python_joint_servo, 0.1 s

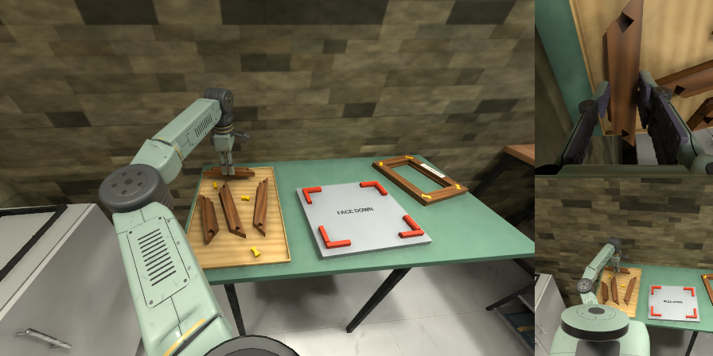R joints -33 101 84 63 83 100 71, 863 13 59, 0 0 -100, -98 21 0, 33. Torso joints 618. Base. Camera 241 -16 489, 77 -15 -62, -19 -98 0
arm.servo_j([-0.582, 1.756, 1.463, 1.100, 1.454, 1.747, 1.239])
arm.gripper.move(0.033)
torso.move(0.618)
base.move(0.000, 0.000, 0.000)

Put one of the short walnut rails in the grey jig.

arm.servo_j([-0.593, 1.804, 1.419, 1.188, 1.408, 1.792, 1.232])
arm.gripper.move(0.023)
